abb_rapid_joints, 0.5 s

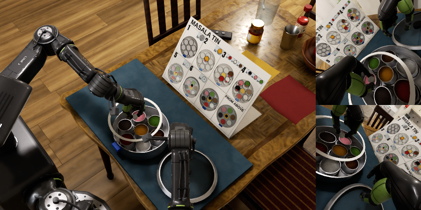R joints 80 59 -72 109 85 -63 5, 488 -189 95, 1 1 -100, 71 71 1, 26, tips 15 19 124, 15 75 126, 6 43 74, -10 40 66, -21 39 60. L joints 99 26 -93 115 63 -76 73, 452 -1 104, -1 1 -100, -94 34 1, 6, tips 15 -32 124, 16 -60 125, 7 -45 63, -10 -42 57, -22 -42 51. Torso joints 256. Base. Camera 38 -652 1158, 38 48 -79, 77 -63 0
T_ROB_R: MoveAbsJ [79.7,58.7,-71.9,109.2,85.0,-63.0,4.9], vmax, fine, tool0;
T_ROB_R: g_MoveTo 25.6;
T_ROB_R: Set_thumb [15.2,18.8,124.4];
T_ROB_R: Set_index [15.3,75.3,125.6];
T_ROB_R: Set_middle [6.2,43.4,74.2];
T_ROB_R: Set_ring [-10.0,40.1,66.2];
T_ROB_R: Set_little [-21.4,39.1,59.5];
T_ROB_L: MoveAbsJ [99.0,26.1,-92.6,114.8,62.9,-75.7,73.4], vmax, fine, tool0;
T_ROB_L: g_MoveTo 5.8;
T_ROB_L: Set_thumb [14.9,-31.5,124.1];
T_ROB_L: Set_index [15.8,-59.6,125.2];
T_ROB_L: Set_middle [6.8,-45.0,62.9];
T_ROB_L: Set_ring [-9.6,-41.7,56.5];
T_ROB_L: Set_little [-21.9,-41.9,51.1];
Set_torso [255.7];
Set_base [0.0,0.0,0.0];

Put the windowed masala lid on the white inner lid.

T_ROB_R: MoveAbsJ [77.8,70.4,-71.8,115.8,75.6,-62.8,23.0], vmax, fine, tool0;
T_ROB_R: g_MoveTo 25.9;
T_ROB_R: Set_thumb [15.0,18.7,124.4];
T_ROB_R: Set_index [15.2,75.5,125.5];
T_ROB_R: Set_middle [6.1,43.7,73.7];
T_ROB_R: Set_ring [-10.1,40.2,66.5];
T_ROB_R: Set_little [-20.7,39.2,59.3];
T_ROB_L: MoveAbsJ [99.0,18.9,-92.8,110.8,62.3,-76.6,76.6], vmax, fine, tool0;
T_ROB_L: g_MoveTo 0.0;
T_ROB_L: Set_thumb [16.5,-47.3,119.2];
T_ROB_L: Set_index [18.4,-43.7,119.2];
T_ROB_L: Set_middle [6.7,-44.6,63.1];
T_ROB_L: Set_ring [-10.6,-42.6,55.6];
T_ROB_L: Set_little [-21.4,-41.3,51.1];
Set_torso [254.8];
Set_base [0.0,0.1,0.0];
